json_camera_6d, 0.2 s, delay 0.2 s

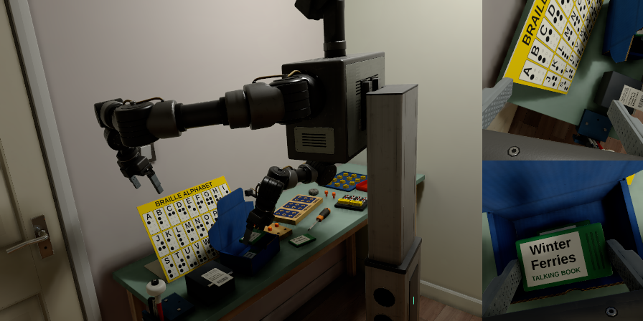R 46 270 1409, -26 83 49, 56 -28 78, 97. L -314 89 1302, 33 78 53, 78 9 -62, 110. Base. Camera 751, -10 -96 -27
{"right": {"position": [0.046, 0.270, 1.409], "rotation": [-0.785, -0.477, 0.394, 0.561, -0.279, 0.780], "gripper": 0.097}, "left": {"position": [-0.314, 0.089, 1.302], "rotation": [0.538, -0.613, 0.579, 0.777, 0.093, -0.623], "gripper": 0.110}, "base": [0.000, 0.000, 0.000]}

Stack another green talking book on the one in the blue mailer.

{"right": {"position": [0.038, 0.327, 1.436], "rotation": [-0.787, -0.471, 0.398, 0.561, -0.278, 0.780], "gripper": 0.087}, "left": {"position": [-0.314, 0.089, 1.302], "rotation": [0.538, -0.612, 0.580, 0.777, 0.093, -0.623], "gripper": 0.110}, "base": [0.000, 0.000, 0.000]}
